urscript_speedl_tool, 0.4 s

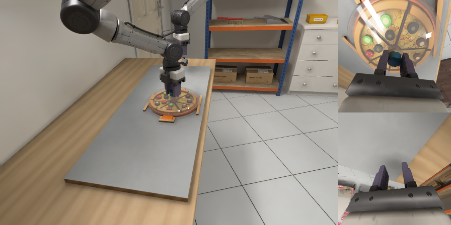R 45 368 1174, 0 100 0, -41 0 91, 35. L -9 418 804, 0 100 0, 71 0 -70, 31. Base. Camera 495, -3 54 84, 100 6 0

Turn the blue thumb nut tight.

speedl(in_tool([0.000, 0.000, 0.000, 0.00, 0.00, 0.00]), a=5) # right
rq_move(160) # right
speedl(in_tool([0.000, 0.000, 0.000, 0.00, 0.00, 0.61]), a=5) # left
rq_move(131) # left
set_base([0.000, 0.000, 0.000])
